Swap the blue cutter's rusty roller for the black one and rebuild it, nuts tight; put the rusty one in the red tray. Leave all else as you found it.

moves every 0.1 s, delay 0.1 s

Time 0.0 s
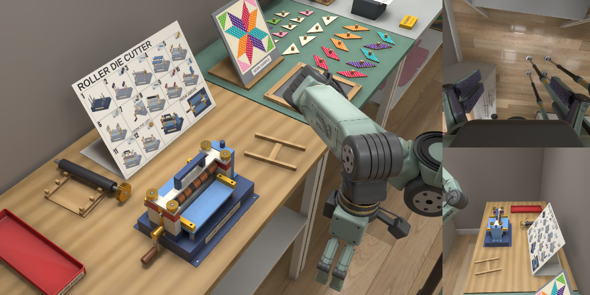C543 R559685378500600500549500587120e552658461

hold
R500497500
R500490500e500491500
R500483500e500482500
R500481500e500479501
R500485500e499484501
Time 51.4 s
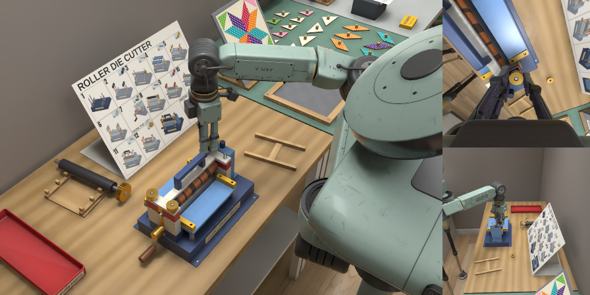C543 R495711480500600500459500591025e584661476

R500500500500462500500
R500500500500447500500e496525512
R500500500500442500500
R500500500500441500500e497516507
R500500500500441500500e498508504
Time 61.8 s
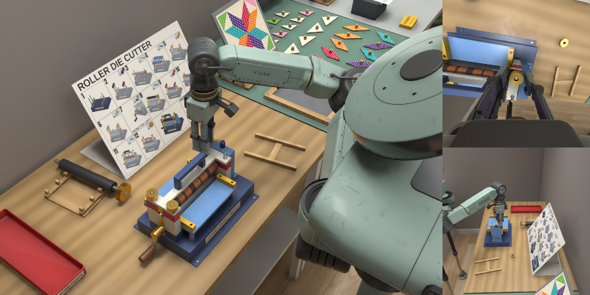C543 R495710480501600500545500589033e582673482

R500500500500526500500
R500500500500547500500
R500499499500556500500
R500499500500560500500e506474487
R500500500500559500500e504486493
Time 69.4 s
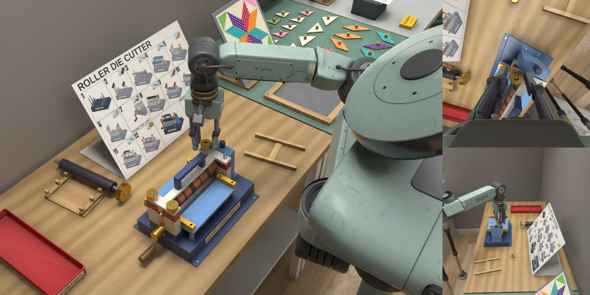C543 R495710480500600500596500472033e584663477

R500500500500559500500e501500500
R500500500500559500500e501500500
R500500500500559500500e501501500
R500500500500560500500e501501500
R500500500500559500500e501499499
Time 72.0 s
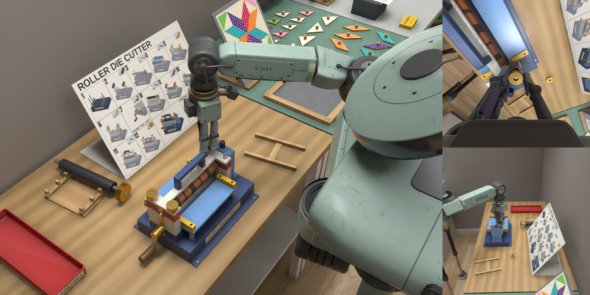C543 R495710481500600500459500591026e584661476

R500500499500486500500
R500500499500463500500
R500500499500447500500
R500500500500440500500e495528513
R500500500500439500500e497515507
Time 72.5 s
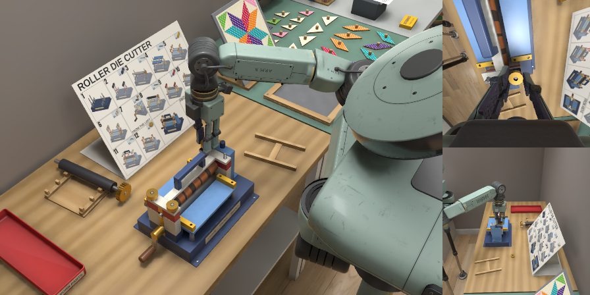C543 R495710480500600500422500563026e583667479

R500500500500441500500e500505502
R500500500500441500500e501499499
R500500500500441500500e501499499
R500500500500441500500e500500500
R500500500500440500500e499504502
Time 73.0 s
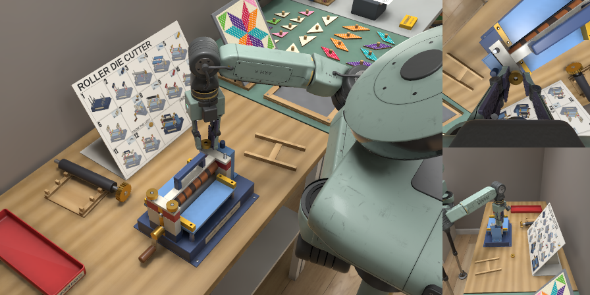C543 R495710480500600500410500456026e583671481

R500500501500441500500e499502501
R500500501500440500500e500498499
R500500501500442500500e500502501
R499500501500442500500e500499500
R499500500500441500500e500500500
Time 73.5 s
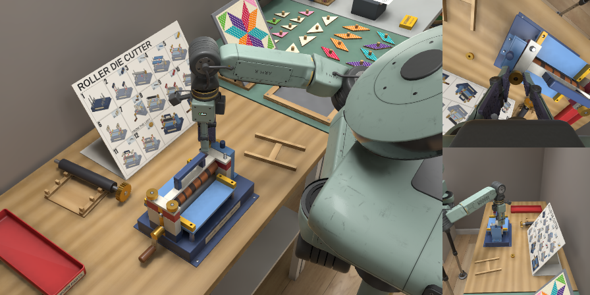C543 R495710480500600500501500400026e583672481

R499500500500442500500e500500500
R499500500500441500500e500498499
R499500500500441501500e500501500
R499500500499441500500e500497499
R499500500500442500500e499501501
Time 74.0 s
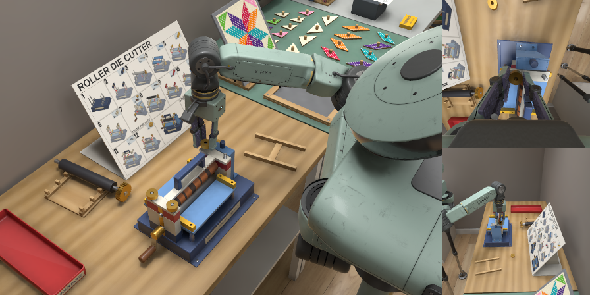C543 R495710480500600500591500458026e583671481

R499500500500440500500e500500500
R499500500500440500500e500500500
R499499500499441500500e500499500
R499499499499441500500
R500495499500456500500e493518508
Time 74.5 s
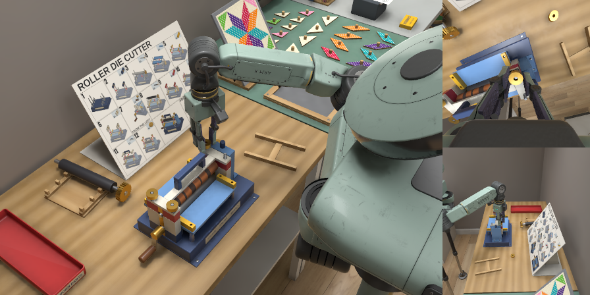C543 R495709481500600500577500564026e582671481

R500487499500478500500
R496484505500504500500
R490489514500522500500
R485504523500535500500
R481520530500546500500
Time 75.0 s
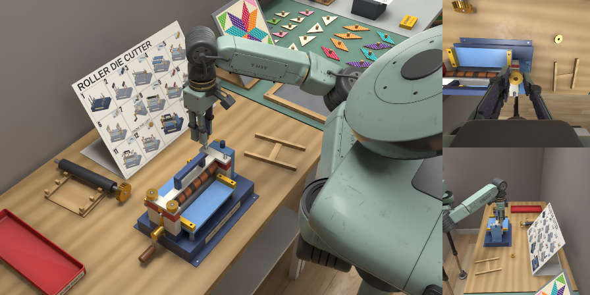C543 R493704483501600500560500580026e578672483

R480531532501553501500
R480536530501553501500
R482539528501553501500
R483541527501553500500
R485543524501553500500
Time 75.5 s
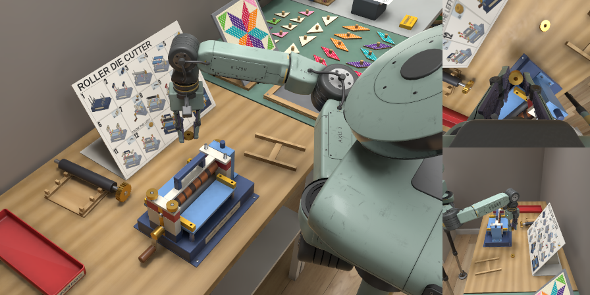C543 R482720499500600499600500498026e570673484

R487546521501554501500
R490545515501549501500
R494539508501537501500
R497531504501524501500
R499521501501510500500
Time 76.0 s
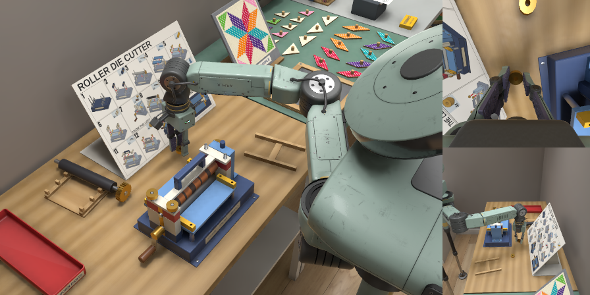C543 R476744509500600500560500420026e563680487

R500511499500502500500
R500504499
hold
hold
R500500500500500500510
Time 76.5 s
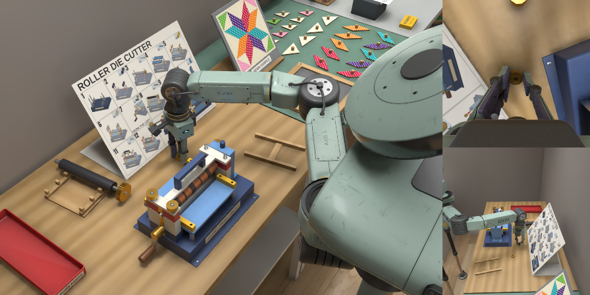C543 R475750509500600500553500415026e563682487

R500500500500500500507
hold
hold
R500495500
R500487500
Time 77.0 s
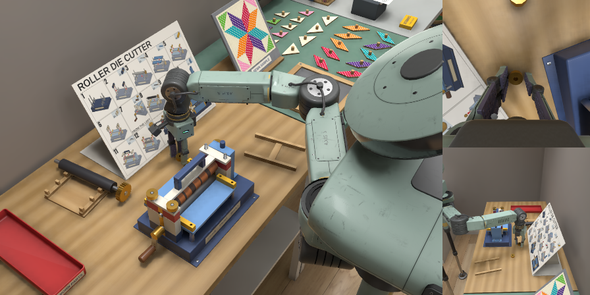C543 R475749509500600500553500415033e563682487

R499475496500510500500
R498462486500528500500
R496456475500542500500
R495457467500547500500e499475492
R493459460499550500500e497488496
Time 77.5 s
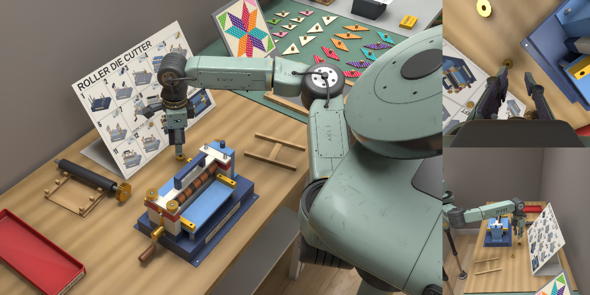C543 R474732501499600501509501400033e564672485

R493463458499549500500e495488496
R492466456499549500500e493488496
R492467453500550500500e491483493
R492470452499550500500e488485494
R492472452499548500500e487480491
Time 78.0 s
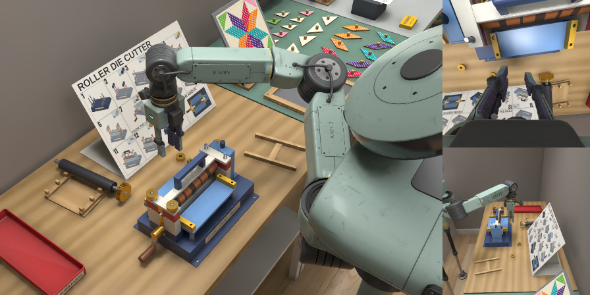C543 R471712477500600501425500434033e561663481

R492475451499548500500e485483492
R491478450499547500500e481489494
R491484449499548500500e478494496
R491494451499545500500e475504501
R492505457499542500500e477505501
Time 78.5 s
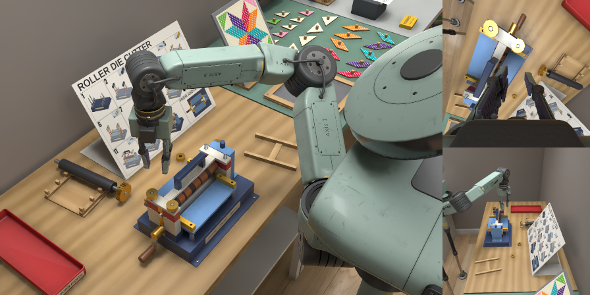C543 R467700449500600501402500518033e553656477

R495519474499533500500e486509503
R498526487499523500500e491516507
R499523496499511500500e495516507
R500515499
R500506500500500500500
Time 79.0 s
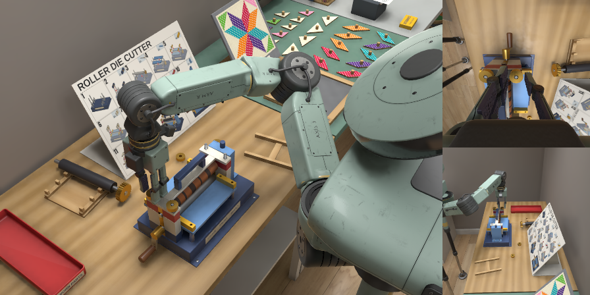C543 R466710439500600500419500558033e545661479

hold
hold
R500500500500500500479
hold
hold
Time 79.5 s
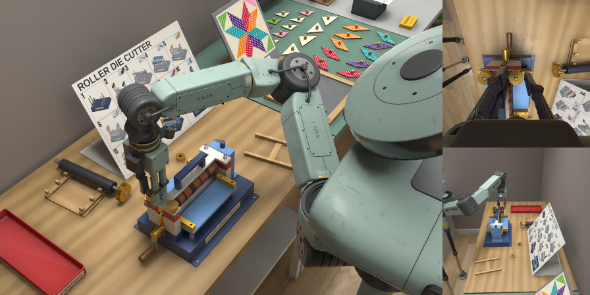C543 R466711439500600500419500558029e545662480

hold
hold
hold
R501500500500498500500
R501500500500480500500
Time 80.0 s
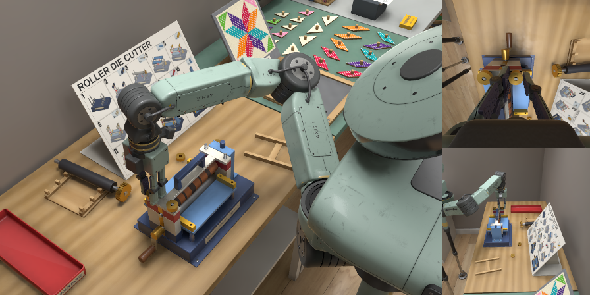C543 R465711439500600500418500558025e545662480

R501500500500456500500
R500500500500444500500e490526509
R500500500500440499500
R500500501500440499500e495510503
R500500501500442500500e500500500
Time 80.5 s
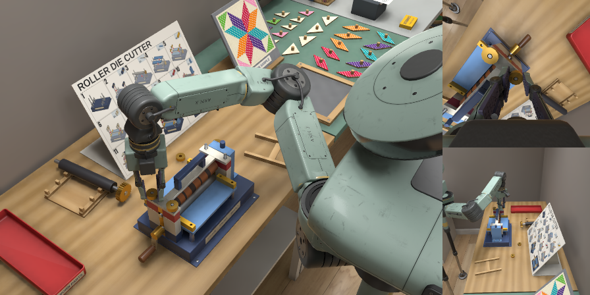C543 R466711439500600500404500473025e541672483

R500500501500441500500e500500500
R500500501500441500500e501499500
R500500501500440500500e499501500
R500500501500441500500e500498499
R500500501500441500500e500500500
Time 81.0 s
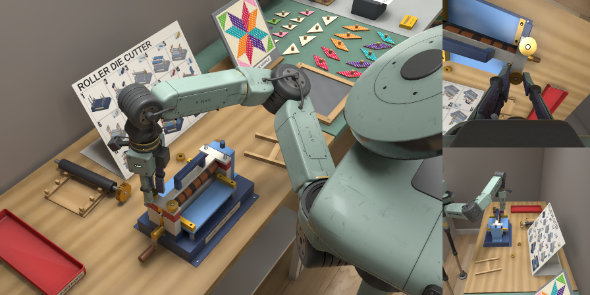C543 R466711439500600500481500402025e541672483

R500500501500440500500e501500500
R499500501500440500500e501499500
R499500501500441500500e500502501
R499500501500442500500e501498500
R499500501500440500500e500500500
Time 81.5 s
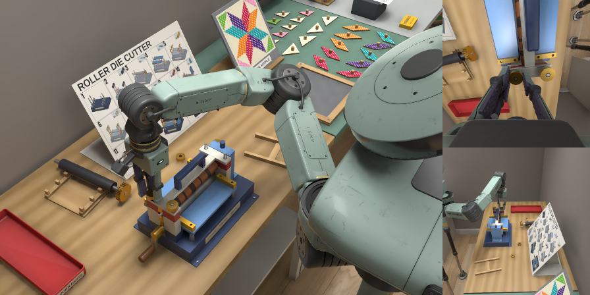C543 R466711439500600500581500441025e541672483

R499500501500441500500e501499500
R499500501500442500500e500500500
R499500500500441500500e500500500
R499500500500441500500e500498499
R499500500500440500500e499501500
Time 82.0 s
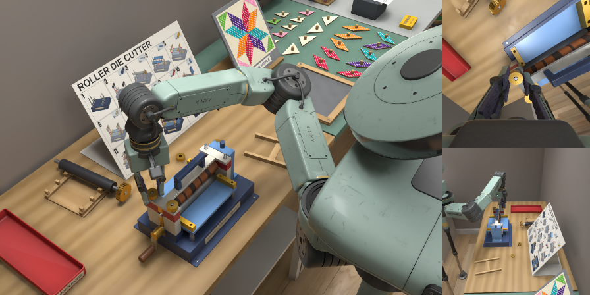C543 R466711439500600500588500547025e542672483

R499500500500441500500e500499500
R499500500500440500500e499500500
R500500500500442500500e500500500
R500500500500460500500
R500500500500485500500e500500500
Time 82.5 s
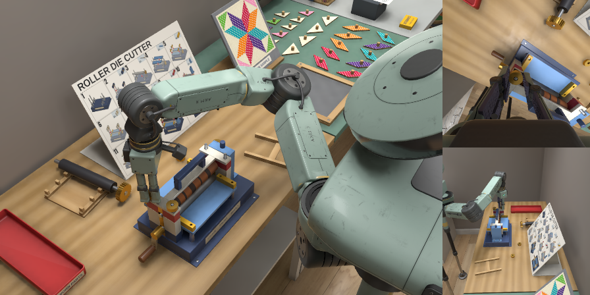C543 R466711439500600500501500600025e541672483

hold
hold
R500500500500500500510
R500500500500500500508
hold
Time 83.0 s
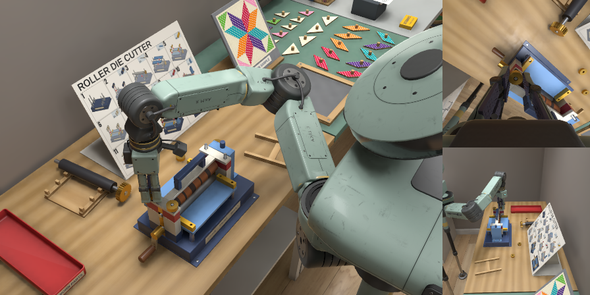C543 R466710439500600500494500600027e541672483

hold
R500500500500510500500
R500500500500532500500
R500500500500551500500
R500500500500557500500
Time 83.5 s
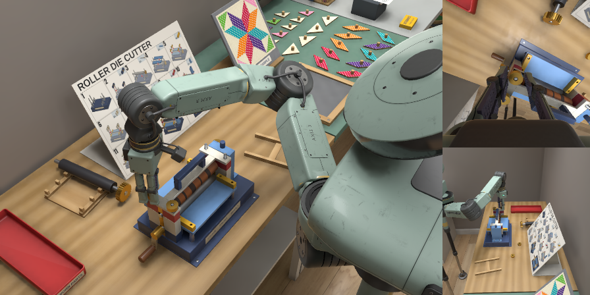C543 R466711439500600500526500596033e542669482

R500500500500559500500e506486495
R500500499500558500500e503496499
R500500500500560500500e502497499
R500500500500558500500e500502501
R500500500500560501500e501501501
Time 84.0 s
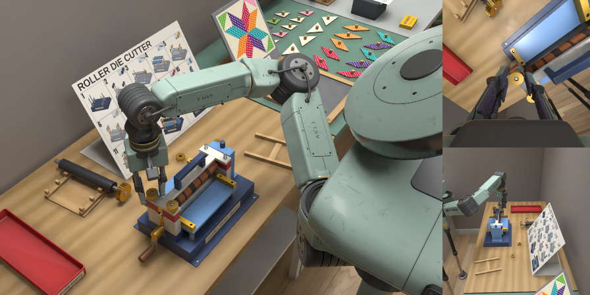C543 R466711439500600500598500519033e545663480

R500500500500560501500e501499500
R500500500500558500500e499502501
R500500500500559500500e500499499
R500500500500558500500e501498499
R500499500500560500500e499503501
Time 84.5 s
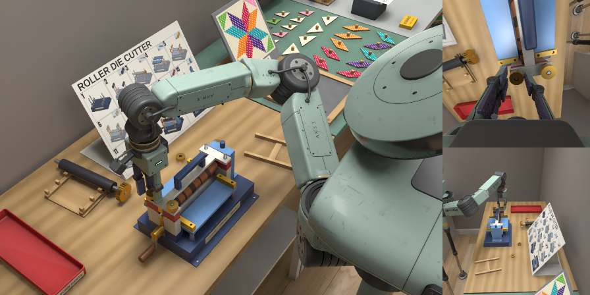C543 R466711439500600500559500419033e545663480

R500500500500559500500e499503501
R500500500500559500500e501501501
R500500500500559500500e500500500
R500500500500558500500e500499500
R500500500500559500500e499502501
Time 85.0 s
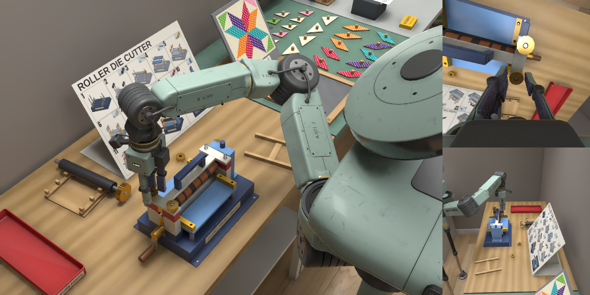C543 R466711439500600500453500412033e545663480

R500500500500559500500e500500500
R500500500500559500500e501496498
R500500500500558500500e500499499
R500500500500559500500e502497499
R500500500500559500500e501499500
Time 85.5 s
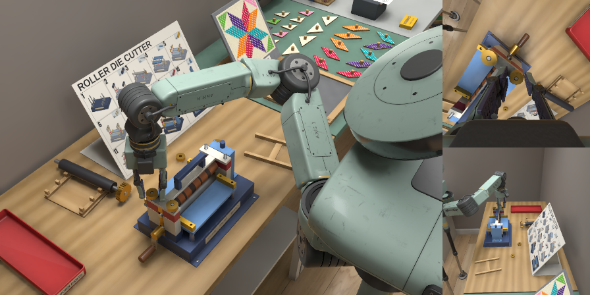C543 R466711439500600500400500505033e545663480

R500500500500549500500e501497499
R500501500500527500500
hold
R500500500500501500500
hold
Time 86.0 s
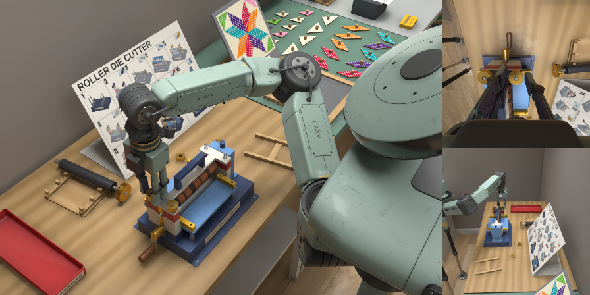C543 R466711439500600500418500558033e546661479

hold
R500499500500499500488
hold
R500500500
hold
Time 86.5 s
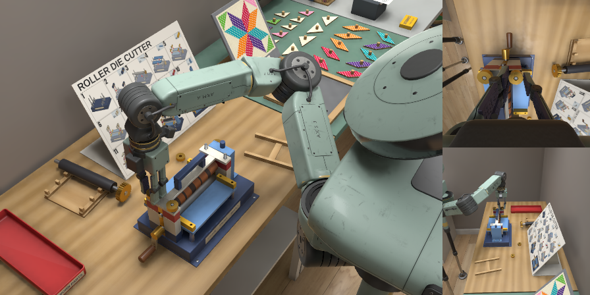C543 R466710439500600500418500558026e546661479

hold
hold
R500500500500491500500
R500500500500468500500
R500500500500449500500
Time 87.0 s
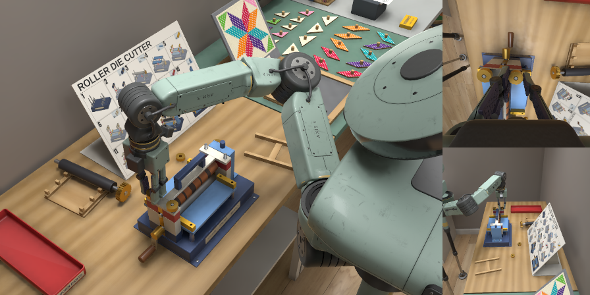C543 R466710439500600500412500547026e545662480

R500500500500442500500e489527509
R500500500500441500500e490521506
R500500500500441500500e496510503
R500500500500442500500e500500500
R500500501500441500500e500501500
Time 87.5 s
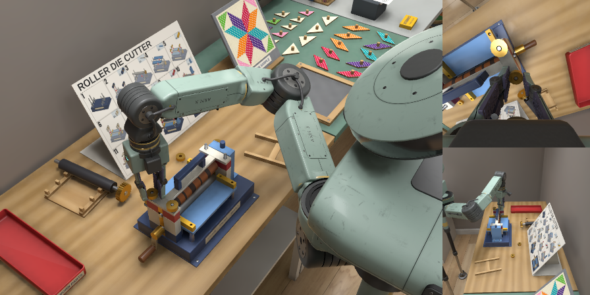C543 R466710439500600500417500444026e541672483

R500500501500440500500e500498499
R500500501500441500500e500500500
R500500501501442500500e501501501
R500500501500442500500e501499500
R500500501500440500500e501500500
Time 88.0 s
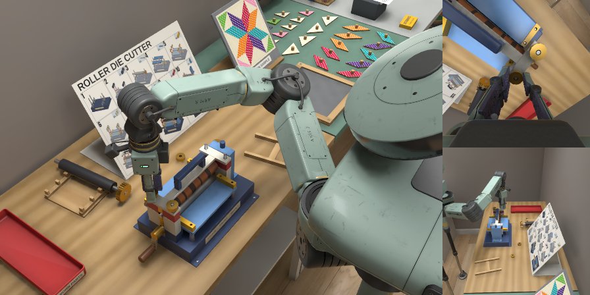C543 R466710439500600500515500401026e541672483

R500500501500441500500e502498500
R500500501500440500500e500502501
R499500501500441500500e501501501
R499500501500441500500e501500500
R499500501500441500500e501499500
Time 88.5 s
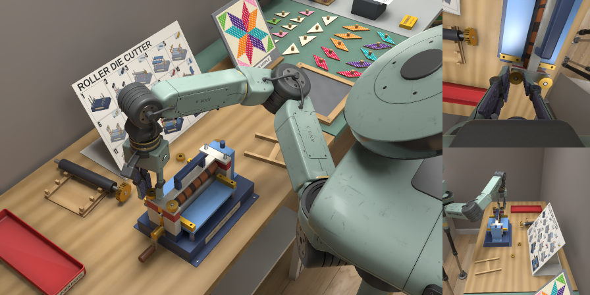C543 R466710439500600500596500471026e541672483

R499500501500442500500e501498500
R499500501500441500500e500502501
R499500500500441500500e501499500
R499500500500441500500e500500500
R499500500500441500500e500500500
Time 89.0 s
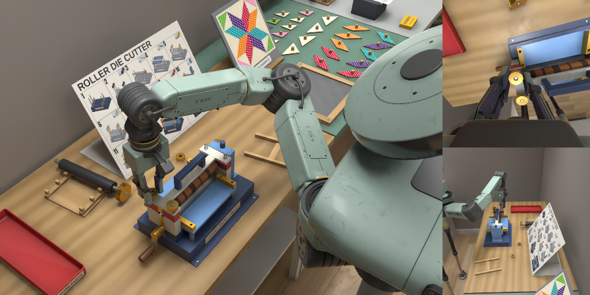C543 R466710439500600500567500574026e541671483

R499500500500442500500e499503501
R500500500500450500500e501498500
R500500500500473500500
hold
R500500500500499500500
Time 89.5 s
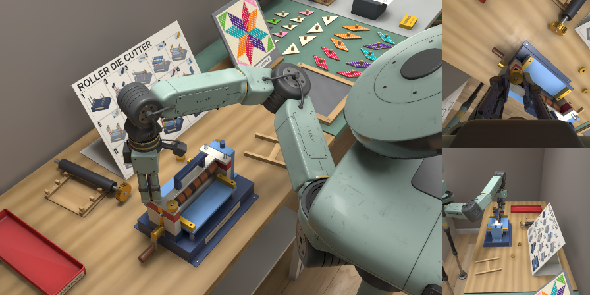C543 R466710439500600500495500600025e541671483

hold
hold
R500500500500500500510
R500500500500500500507
hold
hold
